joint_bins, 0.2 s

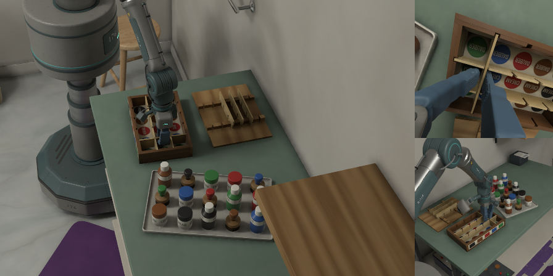R joints 42 60 80 0 41 -70, 505 -432 39, -1 1 -100, -46 89 1, 11. Torso joints 277. Base. Camera 953 -1712 1432, -16 68 -72, 96 26 4

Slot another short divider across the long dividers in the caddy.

127 120 130 128 134 127 31 128 128 128 128
